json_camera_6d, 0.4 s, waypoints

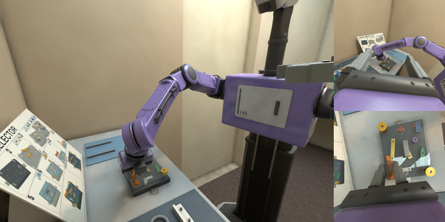R -115 215 545, -20 73 65, 87 -17 46, 28. L 232 -73 301, -89 -3 46, 45 -25 86, 94. Base. Camera 429, -2 -95 -31
{"right": {"position": [-0.115, 0.215, 0.545], "rotation": [-0.446, -0.660, 0.604, 0.872, -0.168, 0.461], "gripper": 0.028}, "left": {"position": [0.232, -0.073, 0.301], "rotation": [-0.090, -0.967, -0.239, 0.451, -0.253, 0.856], "gripper": 0.094}, "base": [0.000, 0.000, 0.000]}

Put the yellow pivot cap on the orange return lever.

{"right": {"position": [-0.184, 0.152, 0.677], "rotation": [-0.542, -0.395, 0.742, 0.838, -0.186, 0.513], "gripper": 0.028}, "left": {"position": [0.232, -0.073, 0.301], "rotation": [-0.090, -0.967, -0.239, 0.451, -0.253, 0.856], "gripper": 0.094}, "base": [0.000, 0.000, 0.000]}
